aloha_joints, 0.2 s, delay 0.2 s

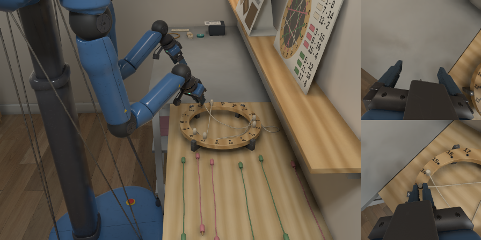R joints -43 3 106 2 -72 -4, 441 134 847, 41 44 -80, 73 -68 0, 13. L joints 34 -10 134 4 -97 -11, 388 403 903, 42 20 -89, 37 -93 -3, 94. Torso joints 651. Base. Camera 215 -1175 1578, 9 84 -53, 99 -12 -2
[0.594, -0.170, 2.344, 0.074, -1.695, -0.198, 1.00, -0.751, 0.054, 1.853, 0.043, -1.262, -0.070, 0.14, 0.651, 0.000, 0.000, 0.000]

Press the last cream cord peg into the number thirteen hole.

[0.593, -0.170, 2.344, 0.074, -1.695, -0.198, 1.00, -0.752, 0.050, 1.847, 0.043, -1.252, -0.069, 0.00, 0.651, 0.000, 0.000, 0.000]
